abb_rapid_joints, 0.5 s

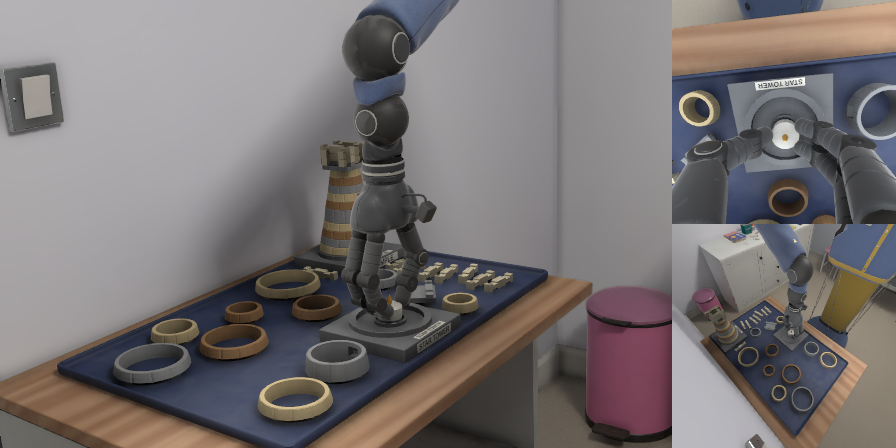R joints 103 22 -124 115 -59 -1 100, 639 -61 62, 0 0 -100, 20 98 0, 27, tips 0 -26 176, 15 23 178, -15 24 178. Torso joints 703. Base. Camera -23 945 515, 58 -77 -27, -81 -58 -7
MoveAbsJ [102.7,22.5,-124.2,115.0,-58.9,-1.5,100.1], vmax, fine, tool0;
g_MoveTo 26.9;
Set_thumb [0.0,-25.8,176.4];
Set_index [15.2,22.8,177.6];
Set_middle [-15.2,24.3,177.5];
Set_torso [702.8];
Set_base [0.0,0.0,0.0];

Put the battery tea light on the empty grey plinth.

MoveAbsJ [103.9,22.5,-124.3,115.5,-58.9,-0.5,100.5], vmax, fine, tool0;
g_MoveTo 12.3;
Set_thumb [0.0,-19.8,175.4];
Set_index [15.2,17.9,176.6];
Set_middle [-15.2,20.3,176.5];
Set_base [0.2,0.2,0.0];
